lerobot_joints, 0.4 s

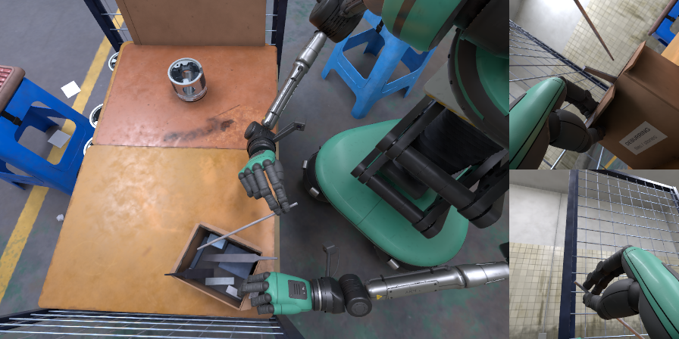R joints -1 37 -5 104 -4 62 66, 455 -172 626, 42 91 -5, 39 -13 91, 1, tips 16 39 124, 24 55 126, 6 53 126, -10 43 56, -22 42 50. L joints 33 3 -35 77 -47 12 31, 609 -106 462, 69 -38 -61, -29 64 -72, 7, tips 15 -36 124, 24 -56 125, 7 -61 125, -10 -43 56, -22 -42 51. Torso joints 23. Camera 565 -121 1092, -25 -28 -93, -72 69 -1
{"right_j1.pos": -1.4, "right_j2.pos": 37.1, "right_j3.pos": -5.1, "right_j4.pos": 103.9, "right_j5.pos": -3.8, "right_j6.pos": 61.8, "right_j7.pos": 66.4, "right_grip.pos": 1, "right_thumb_x.pos": 15.6, "right_thumb_y.pos": 38.6, "right_thumb_z.pos": 124.4, "right_index_x.pos": 23.7, "right_index_y.pos": 55.3, "right_index_z.pos": 125.9, "right_middle_x.pos": 6.0, "right_middle_y.pos": 53.5, "right_middle_z.pos": 125.6, "right_ring_x.pos": -10.3, "right_ring_y.pos": 43.3, "right_ring_z.pos": 55.5, "right_little_x.pos": -22.1, "right_little_y.pos": 42.0, "right_little_z.pos": 50.5, "left_j1.pos": 32.7, "left_j2.pos": 2.7, "left_j3.pos": -34.9, "left_j4.pos": 76.9, "left_j5.pos": -46.6, "left_j6.pos": 12.0, "left_j7.pos": 30.6, "left_grip.pos": 8, "left_thumb_x.pos": 14.8, "left_thumb_y.pos": -36.0, "left_thumb_z.pos": 124.3, "left_index_x.pos": 23.7, "left_index_y.pos": -55.6, "left_index_z.pos": 124.6, "left_middle_x.pos": 6.6, "left_middle_y.pos": -61.2, "left_middle_z.pos": 125.3, "left_ring_x.pos": -9.9, "left_ring_y.pos": -43.2, "left_ring_z.pos": 56.1, "left_little_x.pos": -21.7, "left_little_y.pos": -41.9, "left_little_z.pos": 50.5, "t1.pos": 23.5}

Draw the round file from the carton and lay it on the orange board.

{"right_j1.pos": -9.7, "right_j2.pos": 39.1, "right_j3.pos": 4.8, "right_j4.pos": 100.1, "right_j5.pos": 1.2, "right_j6.pos": 67.9, "right_j7.pos": 65.9, "right_grip.pos": 0, "right_thumb_x.pos": 15.2, "right_thumb_y.pos": 49.3, "right_thumb_z.pos": 121.2, "right_index_x.pos": 22.2, "right_index_y.pos": 48.5, "right_index_z.pos": 123.4, "right_middle_x.pos": 5.7, "right_middle_y.pos": 49.2, "right_middle_z.pos": 123.4, "right_ring_x.pos": -10.1, "right_ring_y.pos": 42.7, "right_ring_z.pos": 55.7, "right_little_x.pos": -21.7, "right_little_y.pos": 42.0, "right_little_z.pos": 50.4, "left_j1.pos": 32.6, "left_j2.pos": 2.5, "left_j3.pos": -34.7, "left_j4.pos": 76.8, "left_j5.pos": -46.5, "left_j6.pos": 12.3, "left_j7.pos": 30.5, "left_grip.pos": 25, "left_thumb_x.pos": 14.7, "left_thumb_y.pos": -24.9, "left_thumb_z.pos": 124.3, "left_index_x.pos": 23.6, "left_index_y.pos": -66.6, "left_index_z.pos": 125.1, "left_middle_x.pos": 6.7, "left_middle_y.pos": -70.4, "left_middle_z.pos": 125.4, "left_ring_x.pos": -9.9, "left_ring_y.pos": -42.7, "left_ring_z.pos": 58.1, "left_little_x.pos": -21.7, "left_little_y.pos": -40.9, "left_little_z.pos": 51.5, "t1.pos": 23.5}
